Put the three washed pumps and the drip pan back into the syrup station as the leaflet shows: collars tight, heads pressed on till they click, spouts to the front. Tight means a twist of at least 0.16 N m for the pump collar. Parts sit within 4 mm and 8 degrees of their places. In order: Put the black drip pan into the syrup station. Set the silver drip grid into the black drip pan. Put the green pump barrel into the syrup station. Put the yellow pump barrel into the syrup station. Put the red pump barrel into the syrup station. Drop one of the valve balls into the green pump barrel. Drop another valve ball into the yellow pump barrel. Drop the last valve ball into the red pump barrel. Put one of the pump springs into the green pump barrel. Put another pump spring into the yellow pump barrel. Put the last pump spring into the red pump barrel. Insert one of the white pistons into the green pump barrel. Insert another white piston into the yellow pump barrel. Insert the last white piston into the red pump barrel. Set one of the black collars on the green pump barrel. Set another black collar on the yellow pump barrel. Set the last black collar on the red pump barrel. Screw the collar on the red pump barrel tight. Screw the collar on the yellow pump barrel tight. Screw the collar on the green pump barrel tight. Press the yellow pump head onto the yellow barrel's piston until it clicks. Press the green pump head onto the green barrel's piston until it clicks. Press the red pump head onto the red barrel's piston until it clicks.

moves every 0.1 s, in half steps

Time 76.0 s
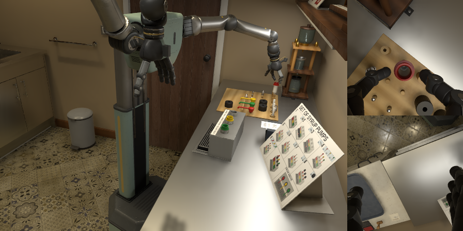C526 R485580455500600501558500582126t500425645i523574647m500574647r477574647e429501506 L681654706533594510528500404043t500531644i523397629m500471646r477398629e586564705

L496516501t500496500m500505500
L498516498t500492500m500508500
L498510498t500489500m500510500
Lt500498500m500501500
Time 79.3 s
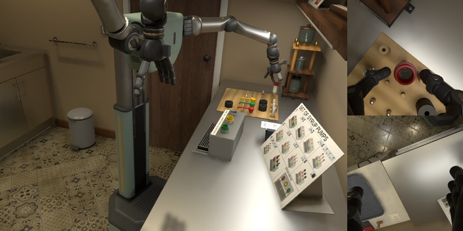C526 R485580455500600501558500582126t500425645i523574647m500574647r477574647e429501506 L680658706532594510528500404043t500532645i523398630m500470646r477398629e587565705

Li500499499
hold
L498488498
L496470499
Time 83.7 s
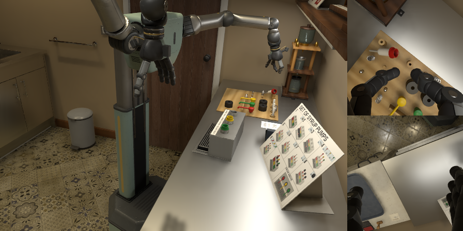C526 R485580455500600501558500582126t500425645i523574647m500574647r477574647e429501506 L675635697533594509528500404016t500518645i523398630m500484647r477400632e582558712

Lr500497497 B500501500
L496496497 B499502499
L495496495 B499503499
L494498497 B499503499
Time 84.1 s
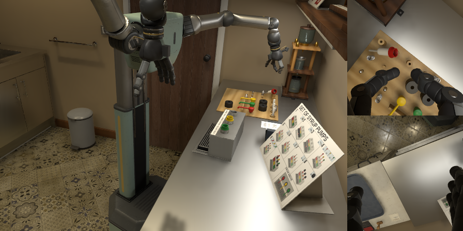C526 R484580456500600501558500581126t500425645i523574647m500574647r477574647e429501507 L675634696533594509528500404016t500518645i523397629m500484647r477398629e582558712

L494498497 B499504499
L493498493 B498505499
L491498491500498500500 B498507499
L491498493 B498507498
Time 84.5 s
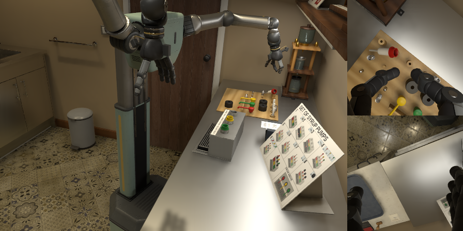C526 R485580458500600501558499581126t500425645i523574647m500574647r477574647e429501509 L675634696533594510528500404016t500518645i523397629m500484647r477398629e583558715

L491498493 B498507498
L491498491 B497508498
L488498489 B497509498
L488498489500498500500 B497510497
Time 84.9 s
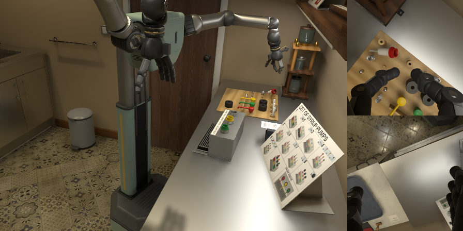C526 R485580462500600501559500581126t500425645i523574647m500574647r477574647e429501513 L675635696533594509528500404016t500518645i523397629m500484647r477398629e584559718

L488498489 B497510497
L488498485 B496511497
L486498486 B496512497
L486498486500498500500 B496512497
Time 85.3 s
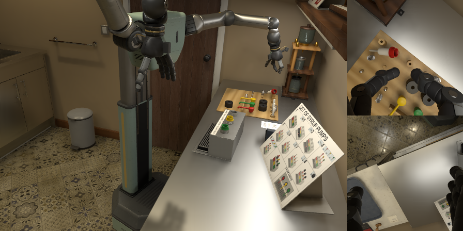C526 R485580466500600501560500580126t500425645i523574647m500574647r477574647e430501518 L675635696533594510528500404016t500518645i523397629m500484647r477398629e586559722

L486498486 B496513496
L486498484 B496513496
L485498482500498500500 B496514496
L485498482 B495514497
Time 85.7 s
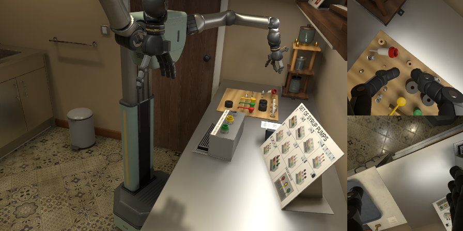C526 R485580472500600501561500580126t500425645i523574647m500574647r477574647e431501524 L675635696533594510528500404016t500518645i523397629m500484647r477398629e589559726

L485498482 B495515496
L484498484 B495515496
L483498482500498500500 B495515496
L483498482 B495515496
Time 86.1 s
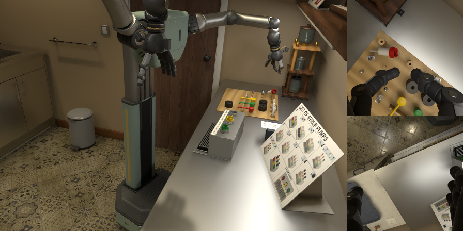C526 R485580479500600501561500579126t500425645i523574647m500574647r477574647e431501532 L675635696533594510528500404016t500518645i523397629m500484647r477398629e592559731

L483498480500498500500 B495516496
L483498480 B495517496
L483498480500498500500 B495517495
L483498482 B495516495
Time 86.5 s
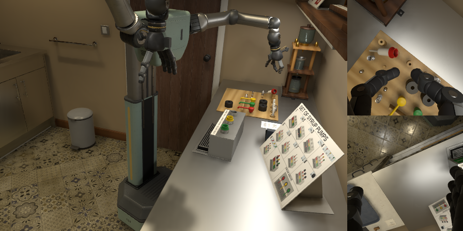C526 R485580485500600501563500578126t500425645i523574647m500574647r477574647e432501539 L675635696533594510528500404016t500518645i523397629m500484647r477398629e597558736

L483498480500498500500 B495516496
L483498478 B494517496
L483498480 B495516496
L483498480498498500500 B495516496
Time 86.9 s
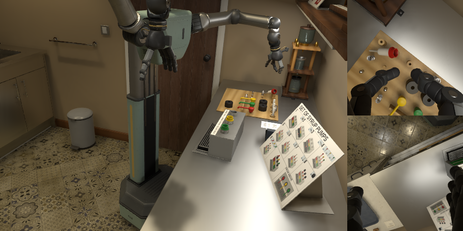C526 R486580492500600501563500577126t500425645i523574647m500574647r477574647e434501547 L675635696533594510528500404016t500518645i523397629m500484647r477398629e601558740

L483498482 B495516496
L483498482500498500500 B494516495
L483496482 B495516495
L483496482 B495516496
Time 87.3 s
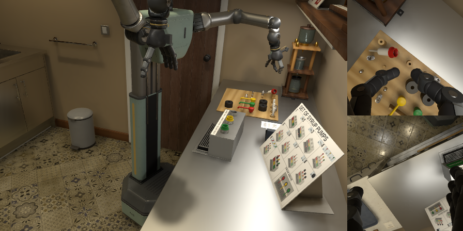C526 R486580499500600501565500576126t500425645i523574647m500574647r477574647e435501554 L675634696533594509528500404016t500518645i523397629m500484647r477398629e606558744

L485498482500498500500e506490487 B495515496
L485500480 B495515496
L483498482500498500500 B496515496
L484498484 B496515496
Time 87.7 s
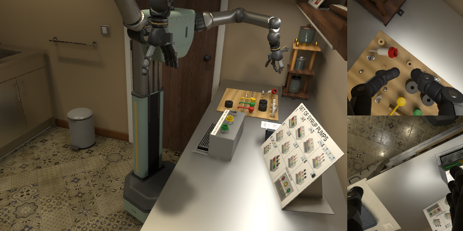C526 R487580505500600501566500576126t500425645i523574647m500574647r477574647e436501561 L675634696533594510528500404016t500518645i523397629m500484647r477398629e610557747

L486498486 B495514496
L486498484500498500500 B495513497
L486498484 B496513497
L486498488 B496512497
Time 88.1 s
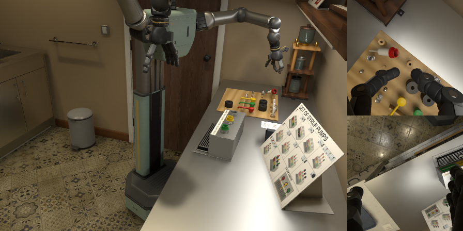C526 R487580511500600501566500575126t500425645i523574647m500574647r477574647e437501568 L675635696533594510528500404016t500518645i523397629m500484647r477398629e614556750

L488498485 B496512497
L488498487 B497511497
L488498487500498500500 B497510497
L490498487 B497510497
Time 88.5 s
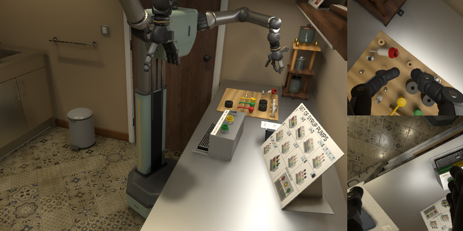C526 R488580516500600501567500574126t500425645i523574647m500574647r477574647e438501573 L676635696533594510528500404016t500518645i523397629m500484647r477398629e618556752

L488498489 B497509498
L489498491 B497509498
L491498493 B497508498
L491496493500498500500 B498507498
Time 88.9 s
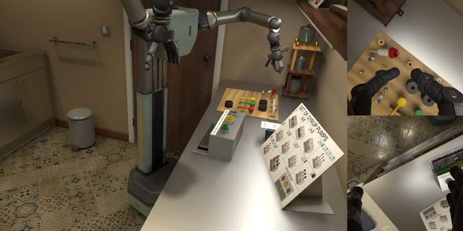C526 R488580519500600501567500574126t500425645i523574647m500574647r477574647e439501577 L676635696533594509527500404016t500518645i523397629m500484647r477398629e620555753

L493498495 B498506498
L493498493 B498505498
L493498495 B499504499
L494498497 B499503500
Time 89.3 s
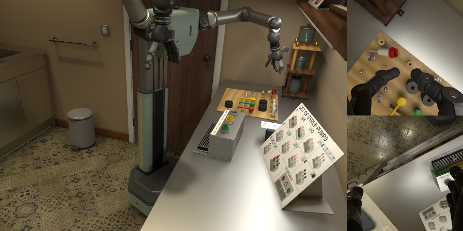C526 R489580521500600501568500574126t500425645i523574647m500574647r477574647e440501579 L676634696533594510528500404016t500518645i523397629m500484647r477398629e622555754

L496498497 B499503499
hold
L496498501 B500501500
hold
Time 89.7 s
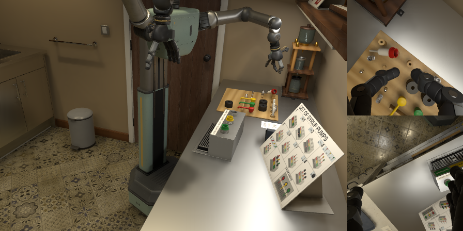C526 R489580522500600501568500574126t500425645i523574647m500574647r477574647e440501580 L675635696533594510528500404016t500518645i523397629m500484647r477398629e623555754

hold
hold
L498502502501506504500t500503500m500497500
L501508506503514508500t500506500m500494500
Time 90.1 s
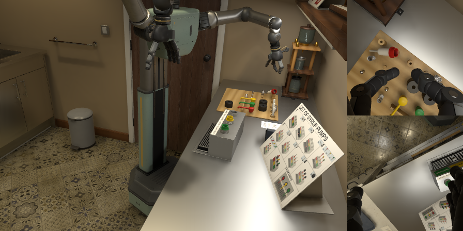C526 R489580522500600501568500574126t500425645i523574647m500574647r477574647e440501580 L676635696532594509524501403018t500519645i523397629m500483647r477398629e623555754

L501514510504520512500t500509500m500491500e501490494
L501518510506524513500t500511500m500489500
L503520510506526515500t500511500m500489500
L503524510508530517500
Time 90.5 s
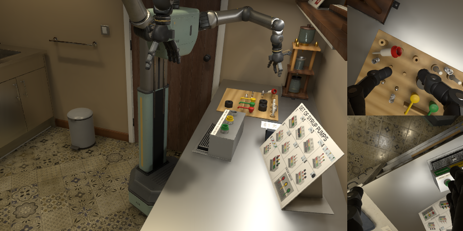C526 R489580522500600501568500574126t500425645i523574647m500574647r477574647e440501580 L676640698523597508506507400041t500530645i523397629m500471647r477398629e623554753

L503524510510530517500
L503522510510530515500
L503524510512530515500
L503524510514530514500
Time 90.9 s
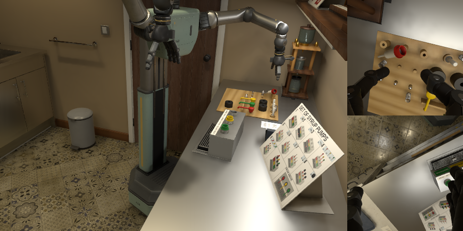C526 R489580522500600501568500574126t500425645i523574647m500574647r477574647e440501580 L677646700513598513481515403047t500533645i523397629m500468647r477398629e625555747

L503524508514530514500
L501524508516530512500
L503524508515530510500
L503526508517530510500
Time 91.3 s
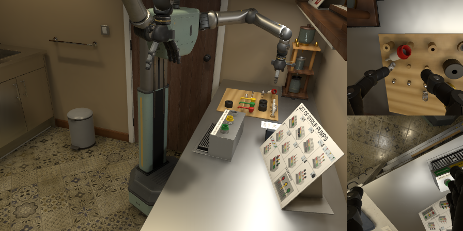C526 R489580522500600501568500574126t500425645i523574647m500574647r477574647e440501580 L678651702508597522458523412047t500533645i523397629m500468647r477398629e627556738

L503526510517530510500
L503528508519530508500
L503528508519528506500
L501528506519528506500
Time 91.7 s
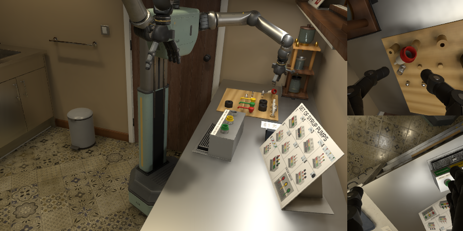C526 R489580522500600501568500574126t500425645i523574647m500574647r477574647e440501580 L680658704508594534438532428047t500533645i523397629m500468647r477398629e629558728

L501528508521530505500e503510445
L503528506521530503500
L503524506518526500500
L501522504516520500500
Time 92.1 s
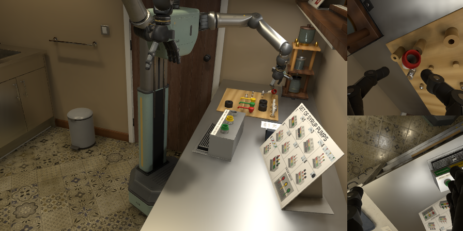C526 R489580522500600501568500574126t500425645i523574647m500574647r477574647e440501580 L681664705515588546424539448047t500533645i523397629m500468647r477398629e630561719

L501520504512516498500
L501516504506510499500
L498508502
L498502502
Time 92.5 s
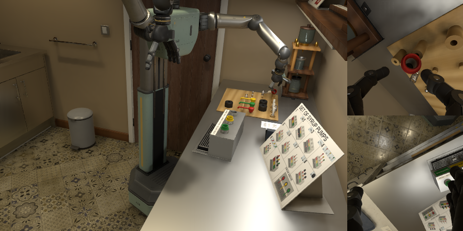C526 R489580522500600501568500574126t500425645i523574647m500574647r477574647e440501580 L681667705517586548421542455047t500533645i523397629m500468647r477398629e629563715

hold
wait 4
L499498504
hold
hold
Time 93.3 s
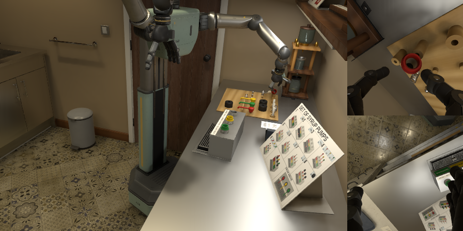C526 R489580522500600501568500574126t500425645i523574647m500574647r477574647e440501580 L681667706517586548421542454047t500533645i523397629m500468647r477398629e629563716

hold
L498506498
L497514496
L498520498
L498522500t500498500m500502500
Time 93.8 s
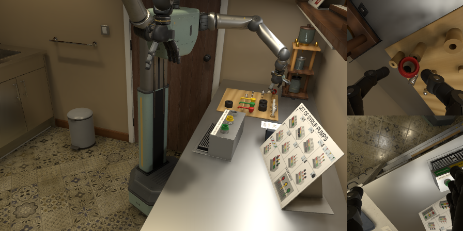C526 R489580522500600501568500574126t500425645i523574647m500574647r477574647e440501580 L681670705517586548421542454047t500533645i523397629m500468647r477398629e629565714

L498520502t500495500m500506500
L498516502t500491500m500509500
Lt500489500m500511500
Lt500491500
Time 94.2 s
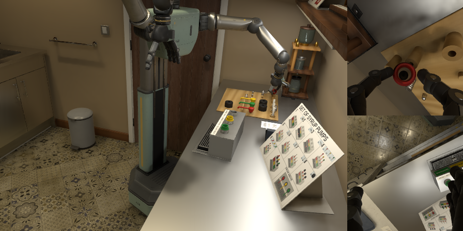C526 R489580522500600501568500574126t500425645i523574647m500574647r477574647e440501580 L681673705517586548421542454032t500526645i523397629m500476647r477398629e629567713

Lt500495499i500501501m500507498r500501501
Lt500492497i500503503m500513495r500505504
Lt500488495i500507506m500520492r500506505
Li500508506r500506505
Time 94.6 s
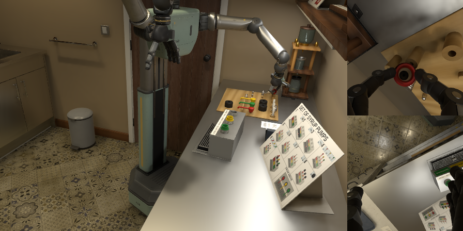C526 R489580522500600501568500574126t500425645i523574647m500574647r477574647e440501580 L681673705517586548421542454025t500522645i523400632m500480646r477401632e629567713

Lt500488496i500507506m500519493r500506505
Li500506505r500507505
Li500507504r500507505
Li500505503r500507504
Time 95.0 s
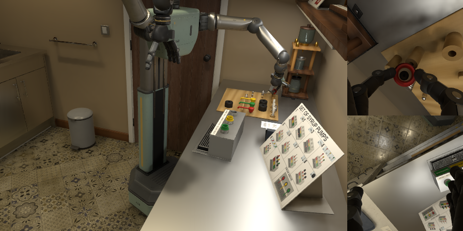C526 R489580522500600501568500574126t500425645i523574647m500574647r477574647e440501580 L681673705517586548421542454025t500522644i523409639m500480646r477409638e629567713

L498496502r500507504
L498478502r500507504
L498454500r500507504
L498434500
